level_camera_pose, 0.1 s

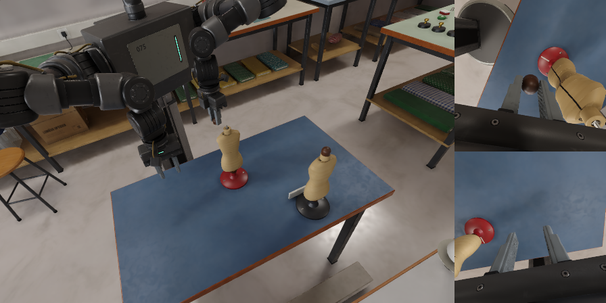R -243 557 488, 0 100 0, -91 0 -42, 41. L -106 557 732, 0 100 0, 64 -1 -77, 25. Base. Camera 809, -8 71 70, 99 11 0
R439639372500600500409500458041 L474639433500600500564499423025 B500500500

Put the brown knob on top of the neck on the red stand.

L480626428500600500584500446016
